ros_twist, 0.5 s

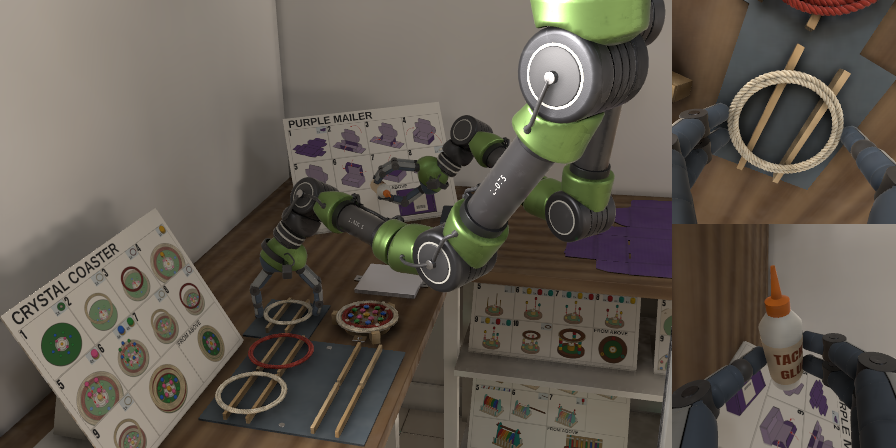R 578 -382 933, 90 37 -21, 17 13 98, 26, tips 0 -22 145, 12 21 146, -12 22 147. L 639 7 806, -1 0 -100, 89 45 -1, 96, tips 0 58 145, 12 -54 147, -12 -55 146. Base. Camera -30 1235 1546, 38 -84 -38, -92 -39 -5

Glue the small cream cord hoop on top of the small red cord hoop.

right_twist: {linear: {x: 0.000, y: 0.000, z: 0.000}, angular: {x: 0.00, y: 0.00, z: 0.00}}
right_gripper: {position: 0.011}
right_thumb: {thumb_x: 0.000, thumb_y: 0.000, thumb_z: 0.000}
right_index: {index_x: 0.000, index_y: 0.000, index_z: 0.000}
right_middle: {middle_x: 0.000, middle_y: -0.002, middle_z: -0.001}
left_twist: {linear: {x: -0.065, y: -0.003, z: 0.085}, angular: {x: 0.00, y: 0.00, z: 0.00}}
left_gripper: {position: 0.078}
left_thumb: {thumb_x: 0.000, thumb_y: -0.024, thumb_z: 0.002}
left_index: {index_x: 0.000, index_y: 0.009, index_z: 0.000}
left_middle: {middle_x: 0.000, middle_y: 0.016, middle_z: 0.002}
cmd_vel: {linear: {x: 0.000, y: 0.000}, angular: {z: 0.000}}
